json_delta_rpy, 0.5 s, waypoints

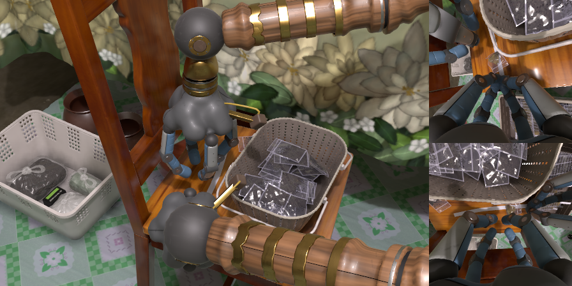R 689 -25 528, 0 6 -100, 68 73 5, 30, tips 0 -22 179, 17 0 179, 0 27 179, -27 0 179. L 664 76 469, 36 -53 -77, -87 -48 -8, 0, tips 0 8 177, 11 1 180, 2 -9 180, -9 -2 176. Camera 339 608 1263, 33 -65 -68, -90 -44 -1

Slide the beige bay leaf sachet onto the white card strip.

{"right": {"position": {"x": 2.4, "y": 17.8, "z": -44.8}, "rotation": {"roll": -6.2, "pitch": 0.9, "yaw": 1.0}, "thumb": {"thumb_x": 0.0, "thumb_y": -0.1, "thumb_z": 0.0}, "index": {"index_x": 0.2, "index_y": -0.1, "index_z": -0.5}, "middle": {"middle_x": -0.1, "middle_y": -0.7, "middle_z": 0.1}, "ring": {"ring_x": -0.3, "ring_y": -0.1, "ring_z": 0.1}}, "left": {"position": {"x": -0.5, "y": -0.7, "z": -1.9}, "rotation": {"roll": -0.1, "pitch": 0.0, "yaw": -0.1}, "thumb": {"thumb_x": 0.0, "thumb_y": -22.4, "thumb_z": -15.6}, "index": {"index_x": -39.4, "index_y": -1.4, "index_z": -30.4}, "middle": {"middle_x": -1.4, "middle_y": 37.9, "middle_z": -30.3}, "ring": {"ring_x": 31.2, "ring_y": 1.4, "ring_z": -24.3}}}
